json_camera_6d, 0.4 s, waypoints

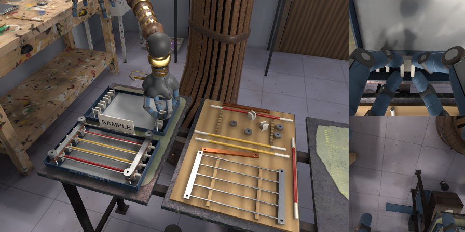R -417 -562 1415, 1 76 65, 63 50 -59, 195, tips 0 -110 179, 109 0 179, 0 109 179, -109 0 179. L -48 -17 1061, 1 76 65, -48 -57 67, 26, tips 0 24 177, 22 1 177, 0 -23 177, -24 1 177. Camera 730, -1 -76 -65
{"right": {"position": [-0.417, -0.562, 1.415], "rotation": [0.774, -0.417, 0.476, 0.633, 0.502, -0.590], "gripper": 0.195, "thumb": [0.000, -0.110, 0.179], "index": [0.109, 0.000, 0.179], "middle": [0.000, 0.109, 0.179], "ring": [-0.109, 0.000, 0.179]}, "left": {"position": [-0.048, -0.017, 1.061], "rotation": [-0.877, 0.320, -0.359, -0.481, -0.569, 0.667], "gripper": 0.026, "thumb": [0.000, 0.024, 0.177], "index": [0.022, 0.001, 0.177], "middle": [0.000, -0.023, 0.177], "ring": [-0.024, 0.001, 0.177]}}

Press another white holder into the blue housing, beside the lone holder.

{"right": {"position": [-0.417, -0.562, 1.415], "rotation": [0.775, -0.417, 0.475, 0.632, 0.503, -0.589], "gripper": 0.195, "thumb": [0.000, -0.110, 0.179], "index": [0.109, 0.000, 0.179], "middle": [0.000, 0.109, 0.179], "ring": [-0.109, 0.000, 0.179]}, "left": {"position": [-0.047, -0.009, 1.068], "rotation": [-0.877, 0.319, -0.360, -0.481, -0.569, 0.667], "gripper": 0.012, "thumb": [0.000, 0.013, 0.171], "index": [0.003, 0.001, 0.167], "middle": [-0.002, -0.005, 0.167], "ring": [-0.004, 0.000, 0.166]}}
